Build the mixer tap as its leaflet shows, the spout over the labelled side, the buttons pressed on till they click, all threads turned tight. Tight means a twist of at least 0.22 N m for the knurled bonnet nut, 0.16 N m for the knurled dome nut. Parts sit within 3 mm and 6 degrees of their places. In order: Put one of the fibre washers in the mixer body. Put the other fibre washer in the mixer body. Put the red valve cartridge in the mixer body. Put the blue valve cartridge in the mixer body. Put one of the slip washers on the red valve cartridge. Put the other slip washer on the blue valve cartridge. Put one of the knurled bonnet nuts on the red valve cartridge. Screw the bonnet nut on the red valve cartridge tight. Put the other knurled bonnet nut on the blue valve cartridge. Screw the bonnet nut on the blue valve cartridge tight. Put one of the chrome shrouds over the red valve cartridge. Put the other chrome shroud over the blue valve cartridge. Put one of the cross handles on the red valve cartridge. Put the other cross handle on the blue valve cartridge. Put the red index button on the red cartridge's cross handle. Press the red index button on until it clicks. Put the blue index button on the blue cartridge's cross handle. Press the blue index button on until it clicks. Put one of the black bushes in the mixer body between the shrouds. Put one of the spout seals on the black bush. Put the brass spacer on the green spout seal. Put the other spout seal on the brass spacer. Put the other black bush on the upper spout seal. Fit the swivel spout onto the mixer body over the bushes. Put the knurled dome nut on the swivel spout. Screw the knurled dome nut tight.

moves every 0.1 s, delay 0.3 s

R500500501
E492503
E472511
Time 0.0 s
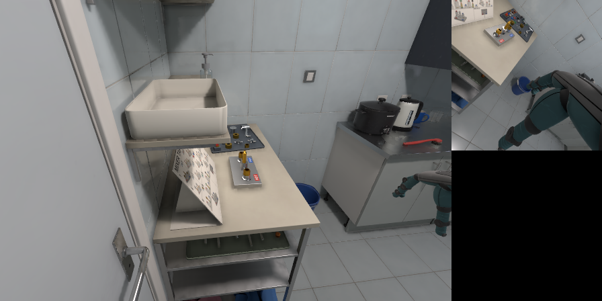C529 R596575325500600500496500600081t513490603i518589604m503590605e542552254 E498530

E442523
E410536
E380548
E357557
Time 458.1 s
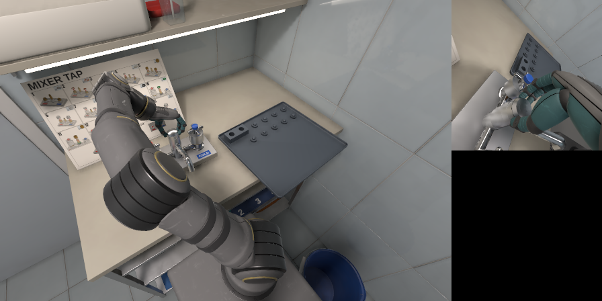C550 R459616366500600501596500528029t511517604i520557605m505559606e473565287 E466550

Rt508526492
R501499500500500500500
Rt509527492
hold
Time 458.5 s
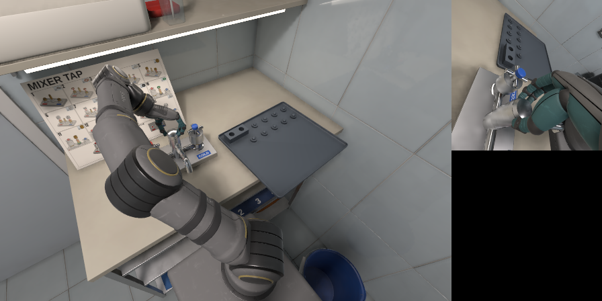C550 R459616366500600500600500507028t509517604i521557605m505559605e471569292 E466550

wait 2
Rt508525492
Rt504513498i499494499m500493498
Rt499500500i500501500m500500501
Rt499499500m500501500
Rt499499500i500502500m500502500
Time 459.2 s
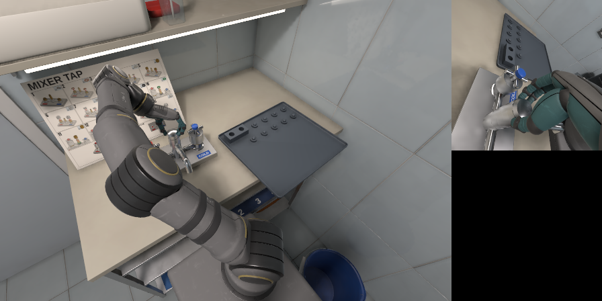C550 R459616366500600500600500509029t511516605i521557605m505559606e471569292 E466550

Rt500498500i500502500m500502500
Rt500497500i500503500m500503500
Rt501493500i499510500m500507500
Rt502496500
Rt502498500i499506500
Rt501501500
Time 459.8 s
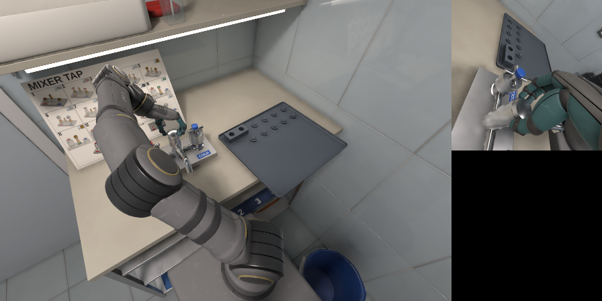C549 R456613368500600500600500508038t511512605i521562605m505563606e467566294 E466550

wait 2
R500500500500495500500
R500500500500487500500
R501500500500471500500
R501499501500453500500e530469470
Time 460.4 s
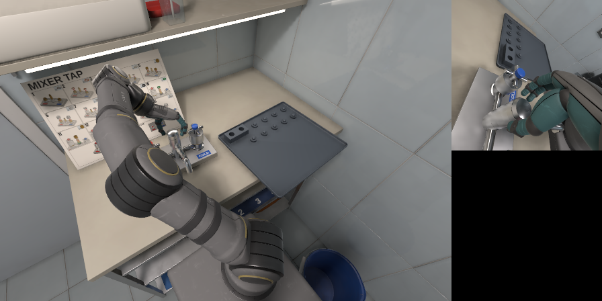C549 R456613368500600500600500508045t512511605i520568605m505568606e467565294 E466550

R501499501500439500500
R501499500500431500500
R501500500500428500500e581460490
R500502500499427500500
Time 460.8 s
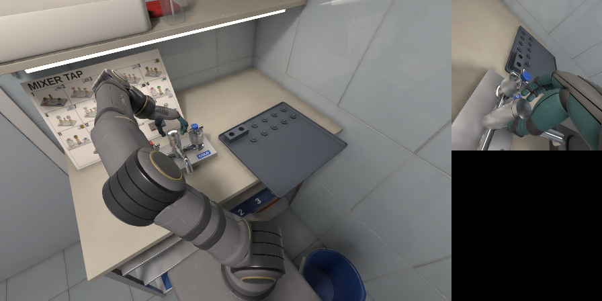C550 R459615366500600500590500543045t512511605i520568605m505568606e479560283 E466550

R499502500499433500500
R498502500500443500500e580492526
R499501500500454501500
R499500501500461501500
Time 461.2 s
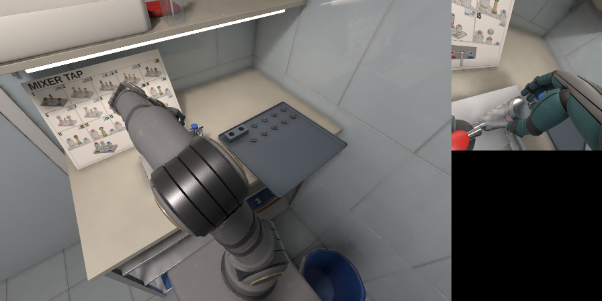C549 R456612368500600500532500595045t512511605i520568605m505568606e503546285 E466550

R500496501500471501500
R500490501
R498487506500494500500
R493487512500501500500
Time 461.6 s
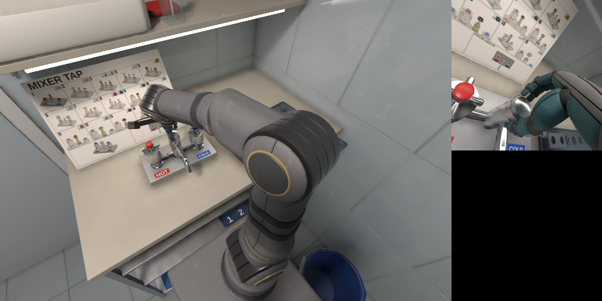C549 R456613368500600499478500597045t512511605i520568605m505568606e521546292 E466550

R488489519500504500500
R485489522500506500500e469498505
R483488525501508500500
R482489528501510500500
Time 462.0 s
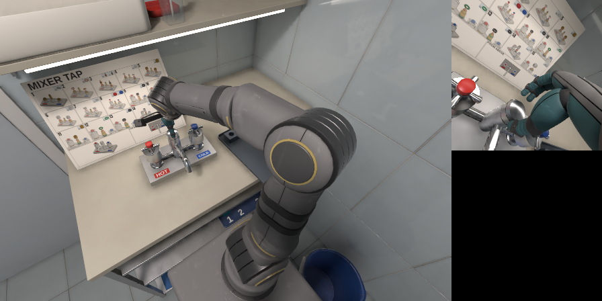C549 R454609370500600499469501595045t512511605i520568605m505568606e520546293 E466550

R482493529500513500500
R483495527500517500500
R485495521500521500500
R492495509501524500500
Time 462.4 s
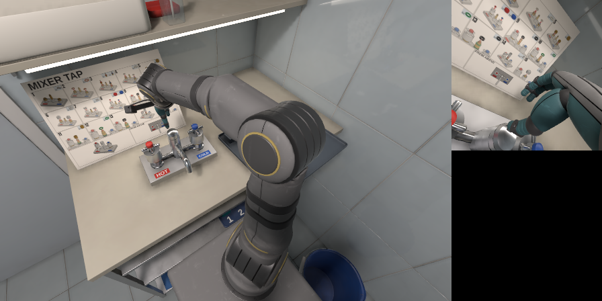C549 R449605378500600500478500598045t512511605i520568605m505568606e515548302 E466550

R500497498501525500500
R507498487501525500500
R512499481500525500500
R515501476500525500500
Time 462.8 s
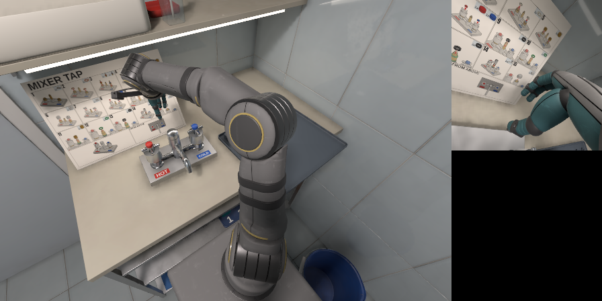C549 R445604384500600499502501600045t512511605i520568605m505568606e509552310 E466550

R517502473500526499500
R519503470500526499500
R521504468500525499500
R523506467499525500500
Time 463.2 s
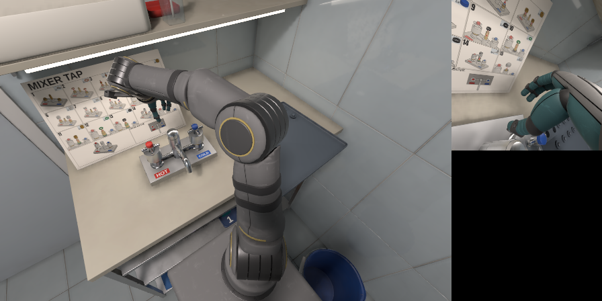C549 R449604378499600500530500595045t512511605i520568605m505568606e507550305 E466550

R523508465499525500500
R523510465499526500500
R523512465500525500500
R522514467500524500500
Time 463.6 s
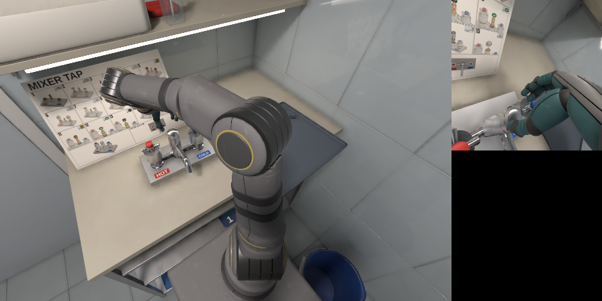C549 R456605367500600500557500582045t512511605i520568605m505568606e507547297 E466550

R520516470500522500500
R517518476499519499500
R513519482499515499500
R508518489499510499500
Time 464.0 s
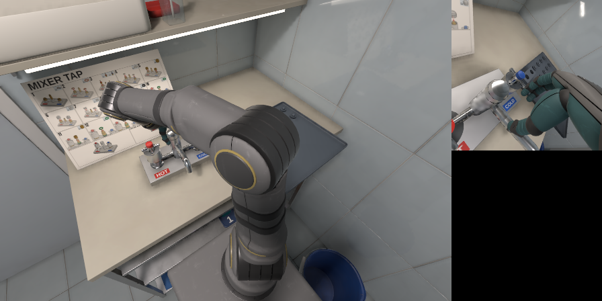C549 R463609355499600501577500563045t512511605i520568605m505568606e506546290 E466550

R504516495
R501511499
R500506501500501500500
hold
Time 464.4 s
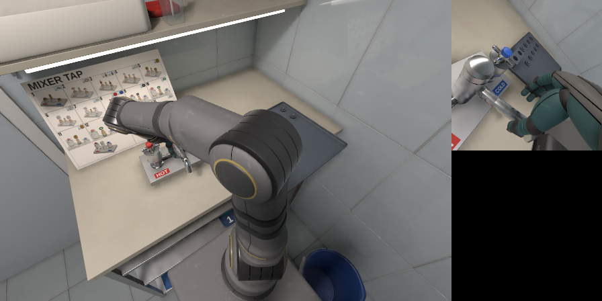C549 R467616349500600500587500550045t512511605i520568605m505568606e506546290 E466550

hold
hold
hold
hold
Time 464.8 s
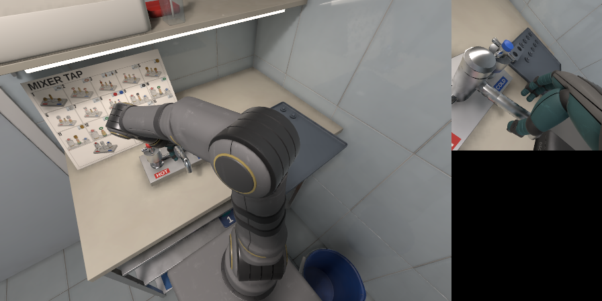C549 R467618349500600500587500548045t512511605i520568605m505568606e506546292 E466550

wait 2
R502500503
R504500504
R506500504
R506499503
R507499503
R507500503
R506500503
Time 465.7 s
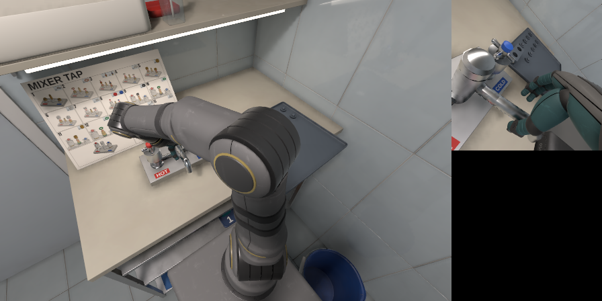C549 R468618350500600500587500548045t512511605i520568605m505568606e506546291 E466550

R503500502
R499500500
R496500499
R496500498
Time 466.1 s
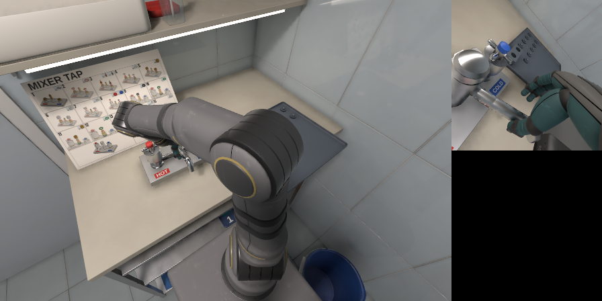C549 R470618351500600500588500548045t512511605i520568605m505568606e507546290 E466550

hold
hold
hold
R500494501t500503500i500497500m500496500
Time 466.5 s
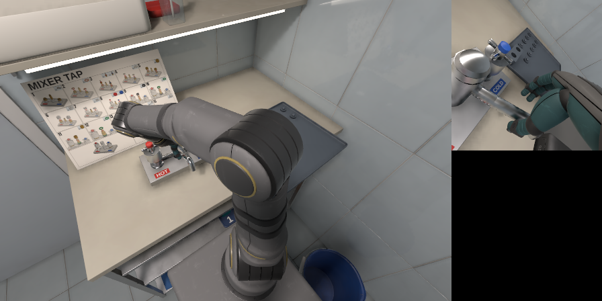C549 R469618350500600500587500548045t512511605i520568605m505568606e506546290 E466550

R500487501t500508500i500492500m500491500
R500479503499498500500t500512500i500488500m500488500
R501475505497496499500t501508499i499496500m500496499
R505475508495493498500t500501500i500498500m500498500
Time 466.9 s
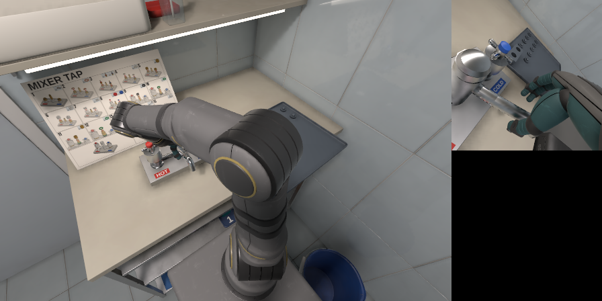C549 R469616350500600500587500548040t512513605i520565606m505565606e507546290 E466550

R510478510494489497500t500503500i500497500m500498500
R519483512493485497500t501509498i500493499m500494498
R527487513492482498500t500501500i500497500m500497500
R535493513491480500500t500504499i500497499m500497499
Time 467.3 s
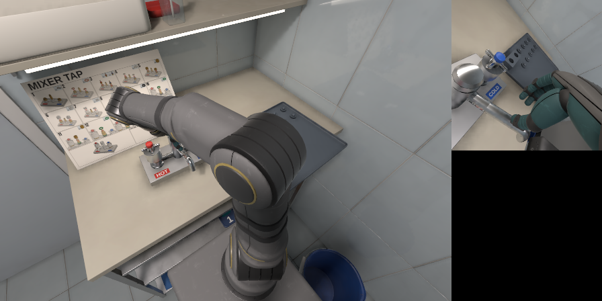C549 R470609352502600496584501554027t513520605i520559606m505559606e507545287 E466550

R540497513490478501500t499498501i500501500m500501501
R545500513491478503500e498501470
R548503513491478504500e498502475
R551505512492478505500
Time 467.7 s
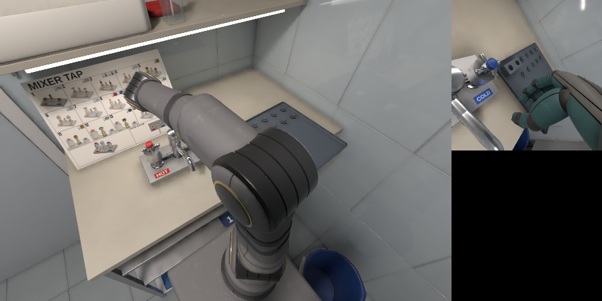C549 R480605356505599487570506571018t513524604i520554605m505555605e507545279 E466550

R553507510493477506500
R556508508494477508500
R558510505495478509500
R559511502497478510500
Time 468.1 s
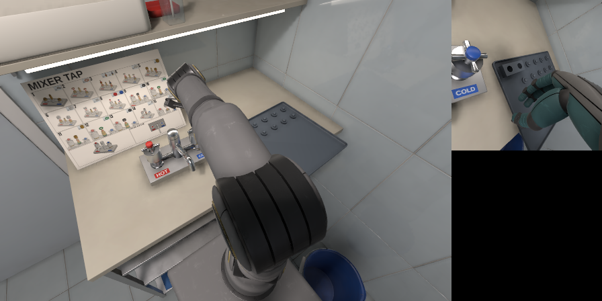C549 R497607359504597478550517585020t512523605i520555605m505556605e507545272 E466550

R560512500499478510500
R560513497502478510500
R559514494504478509500
R558516490505478508500
